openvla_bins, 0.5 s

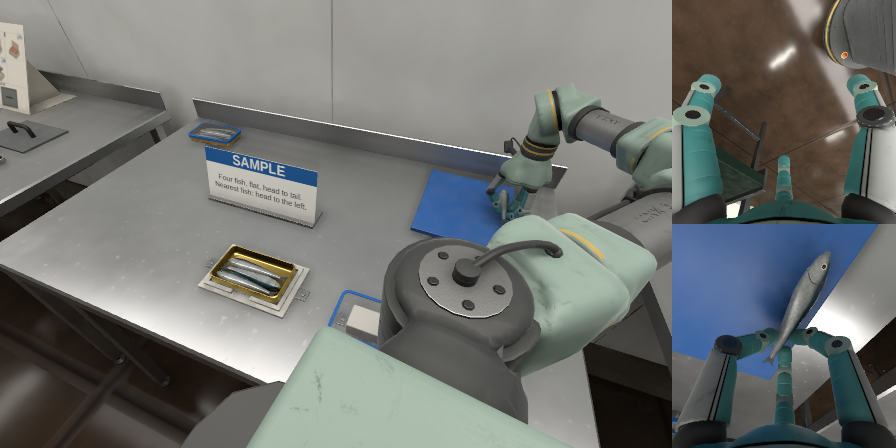R 397 -32 722, 0 72 69, 89 31 -33, 15, tips 0 -16 147, 13 9 146, -12 8 146. L -402 578 -184, 0 72 69, 47 -61 64, 142, tips 0 82 147, 71 -41 147, -71 -41 147. Base. Head -62 44. Camera 521, 0 -72 -69

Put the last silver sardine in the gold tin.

49 135 109 119 165 170 1 128 128 128 129 127 128 127 128 128 128 128 128 128 128 128 255 128 128 128 128 128 128 128 128 128 128 128 128 128 128
